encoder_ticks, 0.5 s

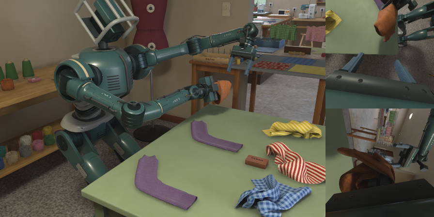R joints 72 0 -81 78 48 -10 88, 498 277 935, 30 95 -7, -39 19 90, 5. L joints 106 49 -87 44 -65 114 -96, 524 402 987, -9 -45 -89, -98 19 1, 88. Torso joints 244. Base. Camera 1035 -1054 1362, -51 78 -35, 84 54 -2
2873,2043,1130,2938,2594,1932,3046,5,3254,2604,1059,2548,1307,3342,958,88,244,0,0,2048

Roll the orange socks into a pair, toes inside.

2765,2034,1242,2972,2377,1933,2939,7,3265,2600,1052,2540,1286,3341,953,88,244,0,0,2048
